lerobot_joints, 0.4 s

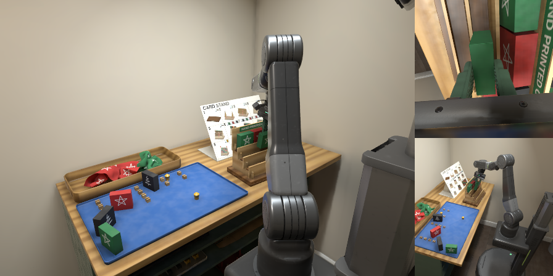R joints 39 36 69 5 68 -126, 478 -397 190, 15 -1 -99, 99 -7 15, 26. Torso joints 403. Base. Camera -268 495 618, 75 -56 -36, -60 -80 -2
{"j1.pos": 38.9, "j2.pos": 36.1, "j3.pos": 69.1, "j4.pos": 5.2, "j5.pos": 67.6, "j6.pos": -126.4, "grip.pos": 24, "t1.pos": 403.2, "forward.pos": 0.0, "left.pos": 0.0, "turn_left.pos": 0.0}

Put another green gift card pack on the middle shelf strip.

{"j1.pos": 38.9, "j2.pos": 36.3, "j3.pos": 69.1, "j4.pos": 5.6, "j5.pos": 67.2, "j6.pos": -126.6, "grip.pos": 0, "t1.pos": 403.3, "forward.pos": 0.0, "left.pos": 0.0, "turn_left.pos": 0.0}
